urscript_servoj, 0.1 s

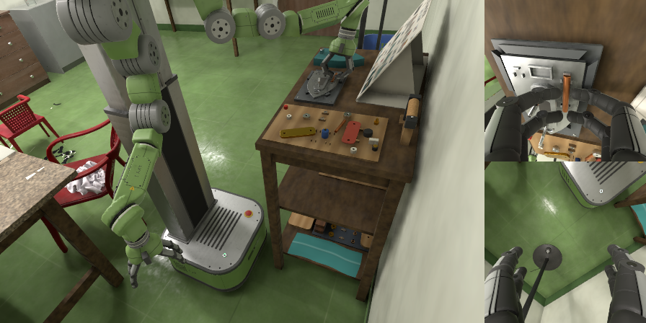R joints 68 -37 44 75 150 99 29, 175 -429 700, 0 0 -100, 60 80 0, 126, tips 18 -74 147, 18 74 147, -18 74 147, -18 -74 147. L joints 37 13 58 25 130 145 -91, 454 439 890, -16 -27 -95, 99 1 -17, 12, tips 18 14 131, 18 -13 131, -18 -10 129, -18 11 129. Torso joints 741. Base. Camera 692 -651 1483, -42 61 -67, 88 45 -14
servoj([1.1854, -0.6462, 0.7595, 1.3175, 2.6162, 1.7196, 0.5073]) # right
rq_move(0) # right
set_thumb([0.018, -0.074, 0.147]) # right
set_index([0.018, 0.074, 0.147]) # right
set_middle([-0.018, 0.074, 0.147]) # right
set_ring([-0.018, -0.074, 0.147]) # right
servoj([0.6440, 0.2210, 1.0038, 0.4323, 2.2625, 2.5347, -1.5883]) # left
rq_move(231) # left
set_thumb([0.018, 0.014, 0.131]) # left
set_index([0.018, -0.013, 0.131]) # left
set_middle([-0.018, -0.010, 0.129]) # left
set_ring([-0.018, 0.011, 0.129]) # left
set_torso([0.741])
set_base([0.000, 0.000, 0.0000])

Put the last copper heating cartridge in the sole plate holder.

rq_move(229) # left
set_thumb([0.018, 0.015, 0.131]) # left
set_index([0.018, -0.014, 0.131]) # left
set_middle([-0.018, -0.014, 0.130]) # left
set_ring([-0.018, 0.013, 0.130]) # left
set_base([0.000, 0.000, -0.0001])
